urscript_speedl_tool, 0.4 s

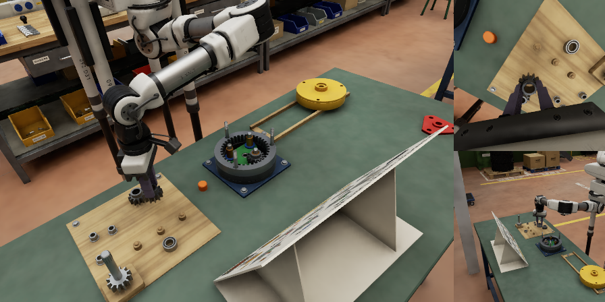R -221 515 516, 0 100 -1, 0 -1 -100, 28. Base. Camera 591, -5 63 78, 100 8 0

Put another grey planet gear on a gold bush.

speedl(in_tool([0.182, -0.135, -0.067, 0.00, 0.01, -0.03]), a=5)
rq_move(218)
set_base([0.000, 0.000, 0.000])
